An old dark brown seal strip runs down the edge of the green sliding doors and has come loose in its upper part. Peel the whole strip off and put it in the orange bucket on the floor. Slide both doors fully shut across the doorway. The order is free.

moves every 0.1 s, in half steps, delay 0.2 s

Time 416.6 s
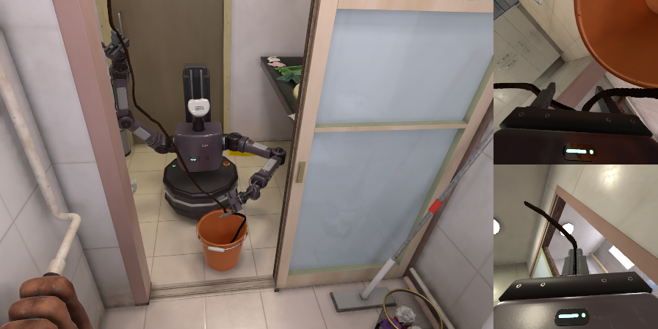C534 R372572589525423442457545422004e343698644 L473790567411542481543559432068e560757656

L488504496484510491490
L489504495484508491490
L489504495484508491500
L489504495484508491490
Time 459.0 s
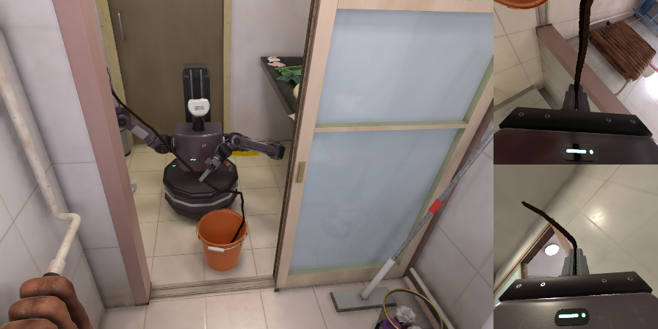C534 R325571595503418443433541438004e336700651 L452751580445543428532431435004e557745651

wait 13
R508500504 L499504496
R517500503501500502500 L495510489501502502500
R530502501504500502500 L489520481502502503500
R543504502505500504500e500508486 L486528473503504505500
R551508504505500504500e499510484 L484536465504506507500
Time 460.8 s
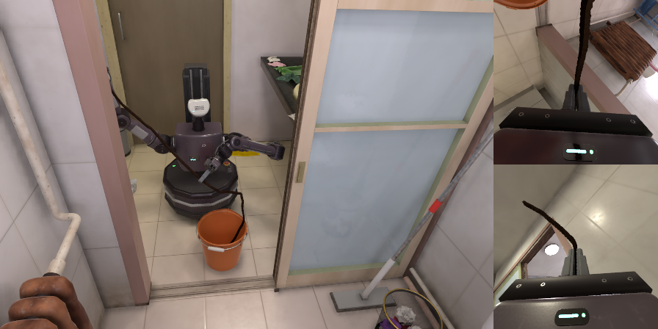C534 R327571595503418442433541439004e336700651 L451753578444543429532432434004e556747650

R559510501506500506500e500508486 L482542459504506507500
R563508503506500506500e503504486 L481542457504504507500
R563508503506498506500e505502489 L479542459507504507500
R563510503509498506500e506500494 L479544459507506507500e484520480
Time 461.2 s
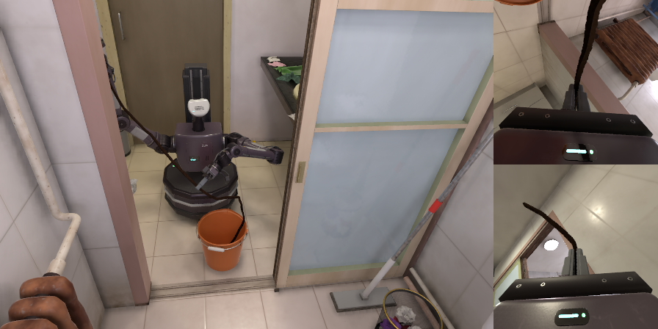C534 R339573595506421439431541440004e335702648 L447762569440543433532435431004e554753646

R563510503509500506500 L482542459504506507500
R570510503506500506500 L489542469504504502500
R575514500504500507500 L497544478506504498500
R585516498504502509500 L505544487506504494500
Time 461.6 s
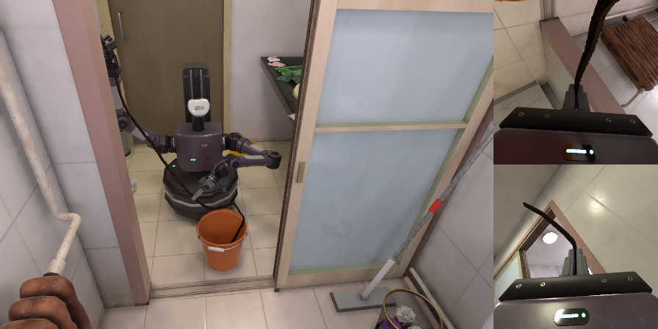C534 R352576595509425434430542442004e337702646 L443771560435543437532440427004e550757641

R594518497503502512500 L514546495504502492500
R601518497501502512500 L519546504505502489500
R601520497501502512500 L522546507504502485500
R600520495502502511500 L522546507504502485500
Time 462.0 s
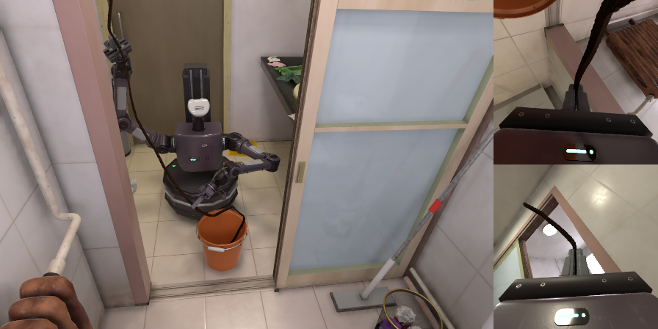C534 R372580594514428433427538443004e339701643 L444782558436548440527441424004e550760641

R601520497503502512500e524488493 L522546507504502485500
R603522495502502513500e525486495 L523546506504502485500
R600520498501502512500 L522546507504504488500
R590518497500502510500 L519542507504504488500e501498502
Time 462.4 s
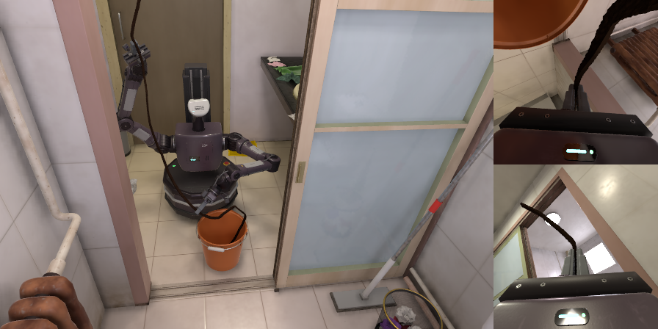C534 R394584592519430431423533445004e344699642 L449792559442557442519441422004e551760642

R577516496501502509500 L516534506502502489500
R552510499502500506500 L512522504502500492500
R532506500501500504500 L507516503501500494500
R513502501
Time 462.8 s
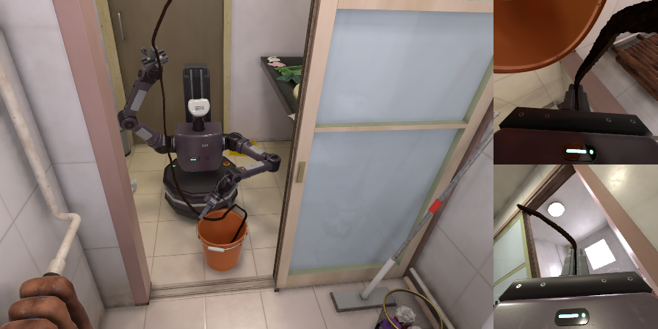C534 R413589591523432430420528446004e350696640 L453801560446563445513441420004e551760643

hold
R499498503
hold
hold
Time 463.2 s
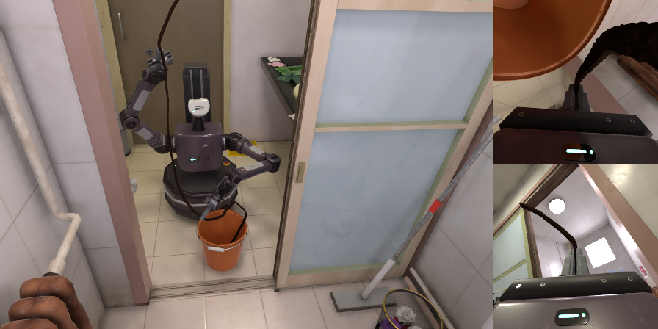C534 R415589591524433430420527446004e351696640 L454802560447564445512441420004e551761643

hold
hold
L501500502
hold
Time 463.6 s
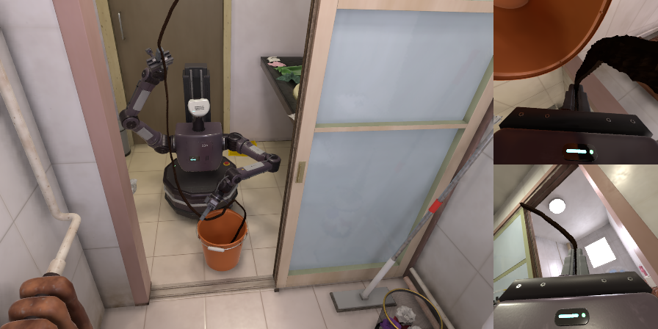C534 R415589591524432430420527446004e351696640 L454802560447564445512441420004e551761643

hold
hold
hold
hold
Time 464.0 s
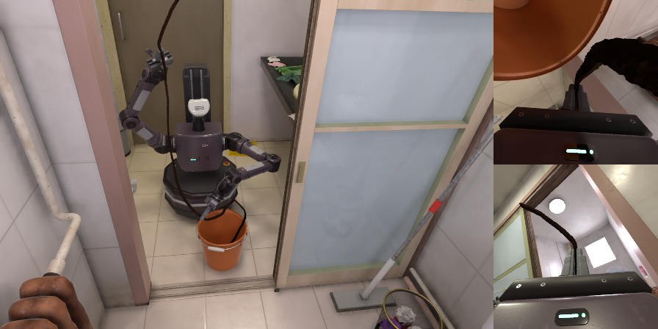C534 R415589591524432430420527446004e351696640 L454802560447564445512441420004e551761643

hold
hold
hold
hold
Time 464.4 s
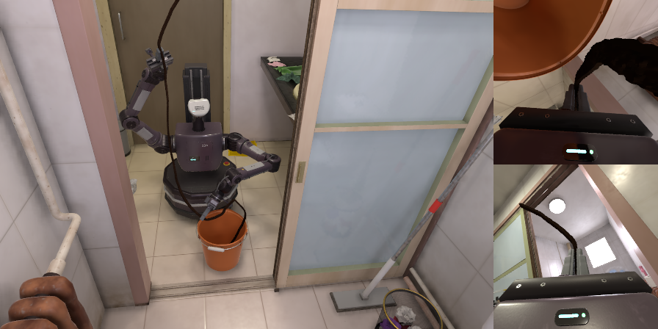C534 R415589591524432430420527446004e351696640 L454802560447564445512441420004e551761643

hold
hold
hold
hold
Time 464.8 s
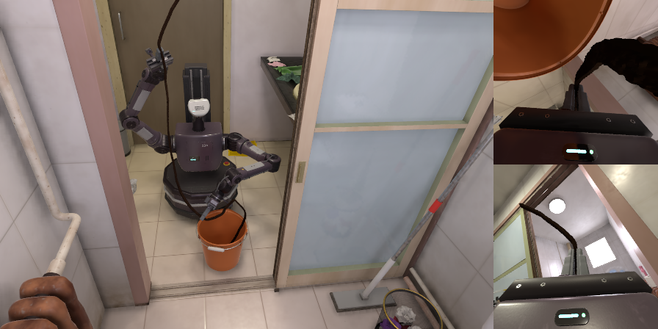C534 R415589591524432430420527446004e351696640 L454802560447564445512441420004e551761643

hold
hold
hold
hold
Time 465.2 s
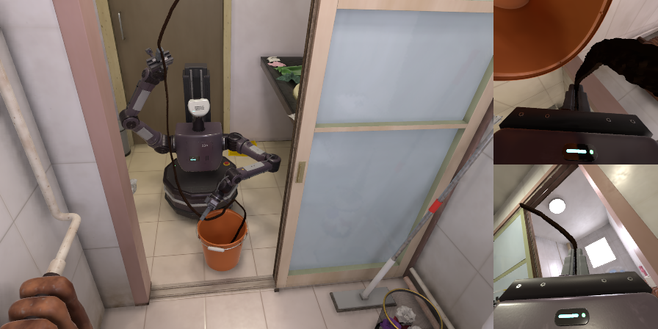C534 R415589591524432430420527446004e351696640 L454802560447564445512441420004e551761643

hold
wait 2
R502498503 L500498500502498499500
R507498503498502501500 L502498496501494497500
R511498502 L504500492497488495500
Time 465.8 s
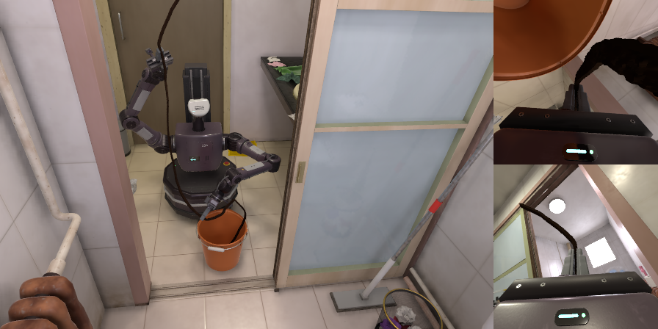C534 R416589591524433430420527446004e351696640 L454802560447564445513441420004e551760642

R517498500499502503500 L506502491497484495500
R522498500499504503500 L507502488497478492500
R526498502498504504500 L509500484496474491500
R524498500498504504500 L509500484496474491500
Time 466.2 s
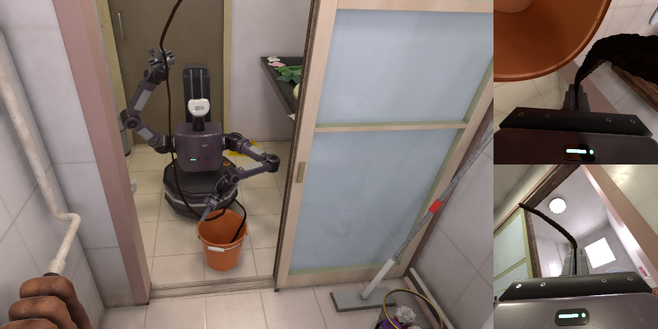C534 R419589591524432430419526448004e353694640 L455803558457565437520439423004e549760640

R524496500499504503500 L512500485494474492500
R524496500498504501500 L512502485494474492500
R523500499498504501500 L510504486497474492500e468490471
R522506490499504503500 L513508487497476492500
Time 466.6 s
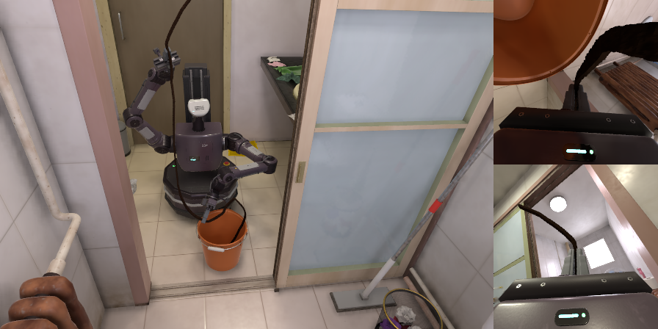C534 R425588590523432430417524450004e357693640 L457803554474565428530435430004e544759635

R519510482502504503500 L519514485494480492500
R517518472502504503500 L523522487496484493500
R514524464504504502500 L525528488496488493500
R511526459504504502500 L527530486496490493500
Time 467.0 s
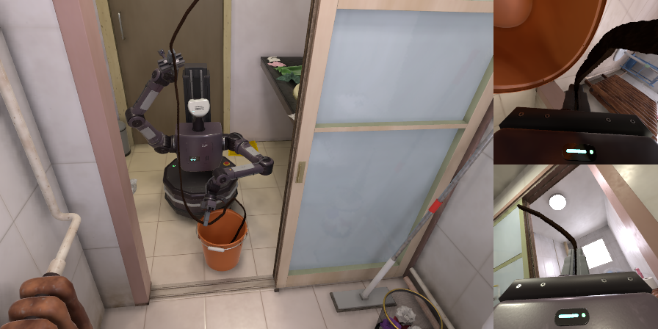C534 R429591586522433429415523452004e360693638 L461807551489564424536431437004e539759631

R511526459505504504500 L527532486496490493500
R510528457507506503500 L529532485496490493500
R511528459506506501500 L527532486497490495500
R510526462504504502500 L524528489497492495500
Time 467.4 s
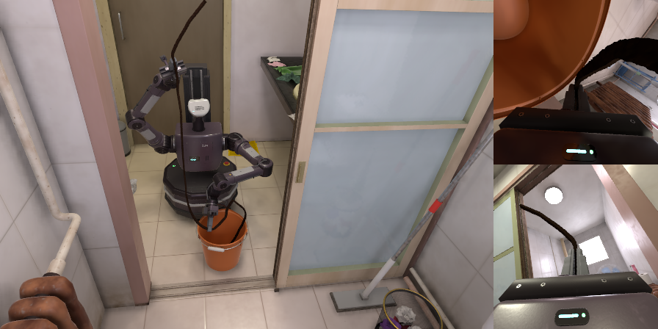C534 R431597576521437426413523456004e361694635 L467814548498562422537428442004e539762631

R508520468504504502500 L520524491497494495500
R504512481 L515516494498496497500
R504508488 L509508496499496498500
R501504494 L503502498499498498500
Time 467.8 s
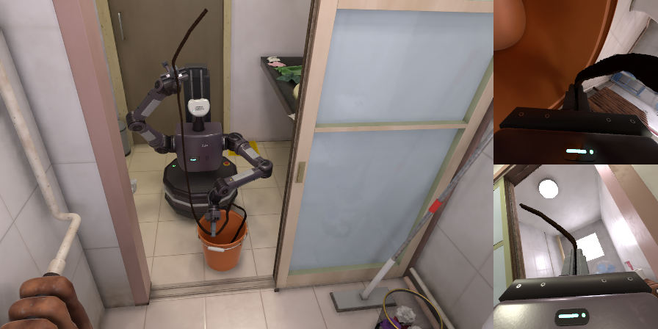C534 R433602569520439423412523459004e362695633 L472820546504561421538426445004e539764632

hold
hold
R499498503
hold
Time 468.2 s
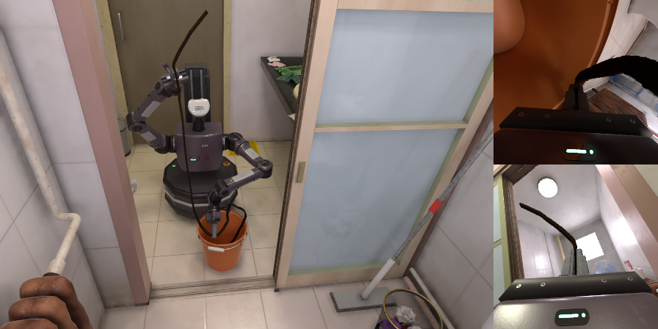C534 R434603568520439423412523459004e362696632 L472820545505561421538425445004e539764631

hold
hold
hold
hold
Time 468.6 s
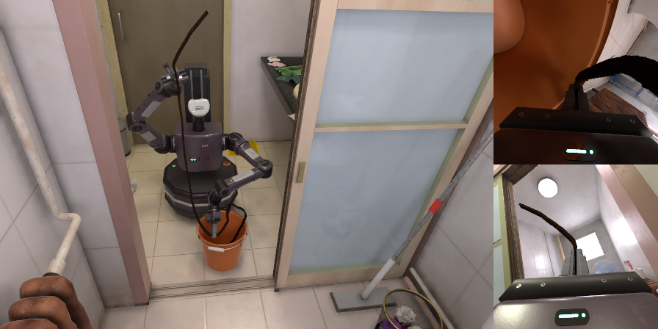C534 R434603568520439423412523459004e362696632 L472820545505561421538425445004e539764631

hold
hold
hold
hold
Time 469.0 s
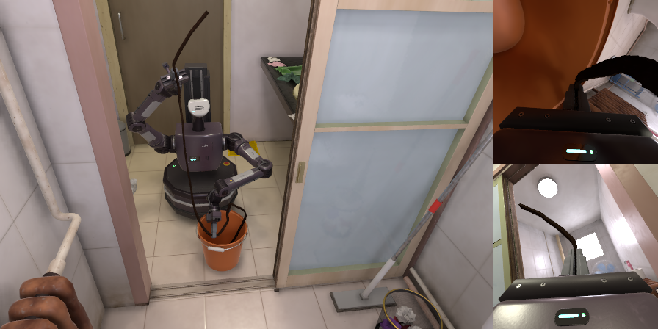C534 R434603568520439423412523459004e362696632 L472820545505561421538425445004e539764631

hold
hold
hold
hold
